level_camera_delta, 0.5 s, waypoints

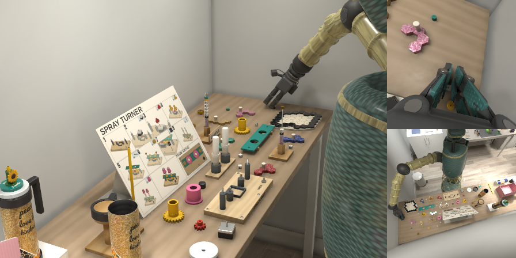R 313 897 2237, -52 82 23, 41 0 91, 11. Base. Camera 926, -1 41 91, 100 3 0

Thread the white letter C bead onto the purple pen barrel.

R500476499500500500489 B500500500
